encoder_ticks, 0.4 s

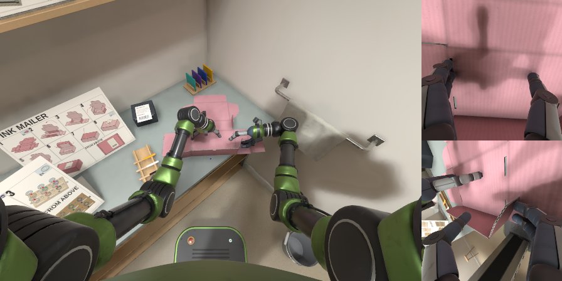R joints 14 16 78 82 -104 88, 555 -136 63, 4 66 -75, 4 -75 -66, 73, tips 0 -46 145, 12 44 147, -12 44 146. L joints -15 21 80 35 -80 103, 618 25 17, 18 3 -98, 4 -100 -2, 126, tips 0 75 146, 12 -74 147, -12 -73 147. Torso joints 629. Base. Head 0 58. Camera 100 0 800, 53 0 -85, 0 -100 0
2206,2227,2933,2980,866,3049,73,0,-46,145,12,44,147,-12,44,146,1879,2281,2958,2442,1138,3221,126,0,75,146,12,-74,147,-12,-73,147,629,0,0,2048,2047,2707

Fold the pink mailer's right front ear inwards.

2138,2219,2950,2979,934,3065,72,0,-46,145,12,44,147,-12,44,147,1868,2285,2935,2413,1138,3217,116,0,64,149,12,-74,147,-12,-65,150,628,0,0,2048,2048,2707
